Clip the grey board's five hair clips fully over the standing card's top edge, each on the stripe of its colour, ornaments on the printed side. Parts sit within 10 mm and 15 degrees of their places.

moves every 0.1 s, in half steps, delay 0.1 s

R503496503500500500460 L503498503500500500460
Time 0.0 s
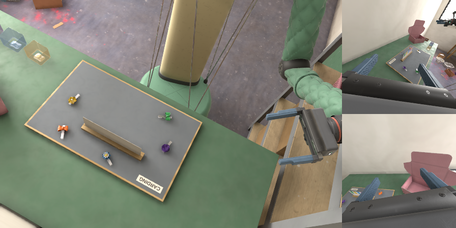C561 R397637399480526406402498520110e460690544 L589645314406533491491502600110e660700420

R512500497501498497460 L497504508500500500460
R525508486503496492460 L487514515499500498460
R546518472507494486460 L472530526500502496460
R567526458509490481460 L460544538501502493477
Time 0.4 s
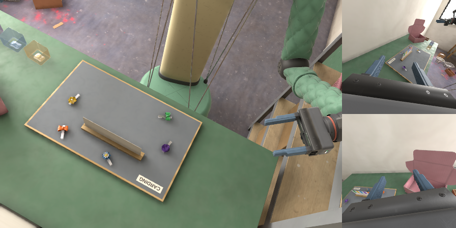C561 R400638397483528406402501518063e460691543 L587647316406534491491502600070e660700422

R580532450511488475463 L451556547500502491500
R587536446512488473500 L445562552500502491500
R589536445514488474500 L445564552502502490500
R591536444514486474500 L444564555502502490500e478518548
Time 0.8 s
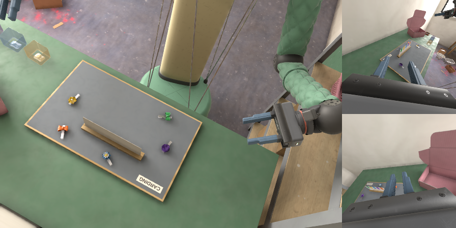C561 R417646386496538407402518512019e459693536 L575660326409540493493502600051e658704430

R587536446512486473500 L445560552500502491500
R590536447512486473500 L443562553500502491500
R590534447513486472500 L445562552502502490500
R591536444513486472500 L444564555502502490500
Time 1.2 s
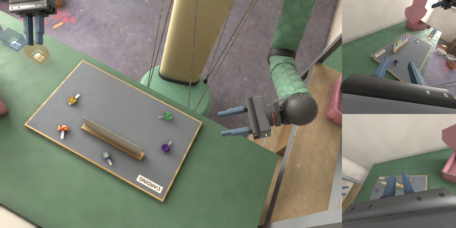C561 R435654374513545412407536505019e458697526 L563673336412546494494502600051e655707441

R587534446513488472500 L445562552502502490500
R590534447513486472500 L443564553500502491500
R590534447512486473500 L445564552500502491500
R588534448512486473500 L447562551500502491500
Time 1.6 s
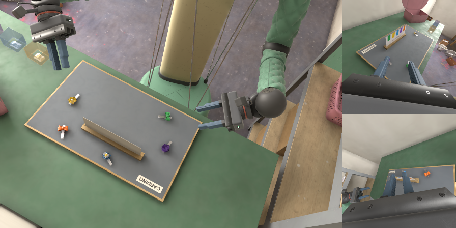C561 R453662362530549418416554501019e460700513 L551687347415552496496501600051e651710450

R591534444513486472500 L444562555502502490500
R589532445513488472500e531520428 L443562553502502490500
R588532448512488473500e537520432 L445562552502502490500
R584528452511488475500e535516437 L451558547500502491500
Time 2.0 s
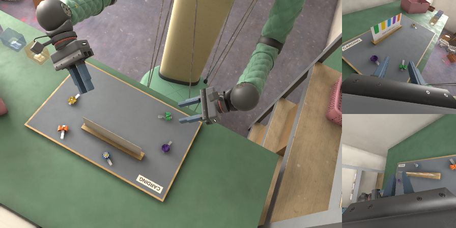C561 R471670350547548426428570499019e464704501 L539701358419558498497500600051e647711459

R570522461510488480500e528512447 L464550537500502491500
R549516473507492486500 L483538521501500493500
R530508484505496491500 L493524510500500496500
L500510504
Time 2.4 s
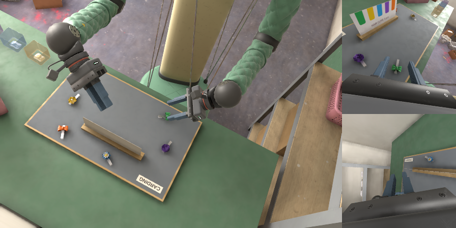C561 R484675342559545433439579499019e471707491 L532711364422563498498500600051e644712464

hold
hold
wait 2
L503496501
R503496503 L503494503
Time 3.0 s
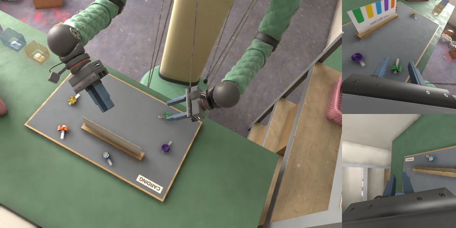C561 R484675342559545433439579500019e471707490 L532712364422563498498500600051e644712464

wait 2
R503496503
hold
L503500501
L503512501
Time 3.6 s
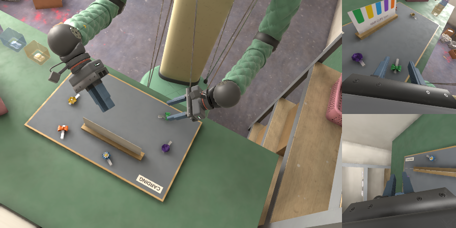C561 R484675342559545433439579500019e471707490 L532711364422563498498500600051e644712465

L501524502500502500500
L501532502
L500534500
L501530502
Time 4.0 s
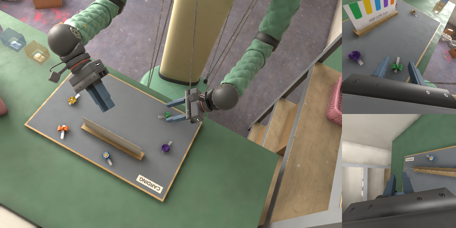C561 R484675342559545433439579500019e471707490 L532716364422563499499500600051e644712465

L501518502
L501508502
L501500502500502500500
hold
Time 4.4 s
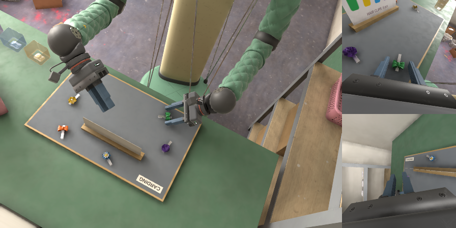C561 R484675342559545433439579500019e471707490 L532721364422563499499500600051e644712466

L503496501500500500475
L503498501
hold
hold
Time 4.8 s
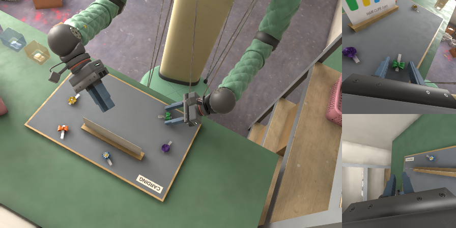C561 R484675342559545433439579500019e471707490 L532721364422563500499500600050e644712466

hold
hold
L503494501
R501498502499500498500 L501480502
R500498500 L497462497499500503500
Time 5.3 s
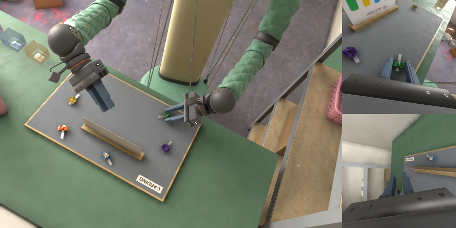C561 R484675342559545433439579499019e471707490 L532720364422563500499500600031e644712466

L479444488500498509500
R501496502498500501500 L459432477501496517500
L441430468502494523500
L434432462504492527500
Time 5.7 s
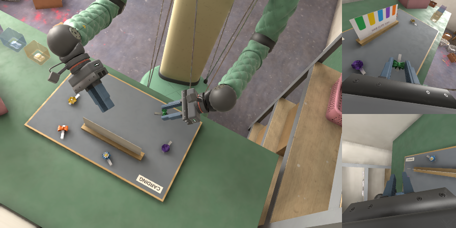C561 R484675342559544433439580499019e472707490 L526709360418557499498499600031e639712463

R503498501 L430432460504490527500
L430432459502490528500
L430432459503490530500
L432432459503490530500
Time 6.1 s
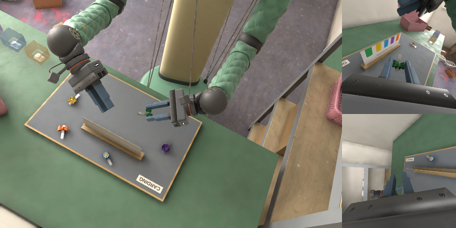C561 R484675342559544433440580499019e472707490 L513697353409542495492496600031e624712459

L436436461502492528500
L442442465502492523500e454490466
L458454475502494519500e490494459
L477470484501496513500e498496468
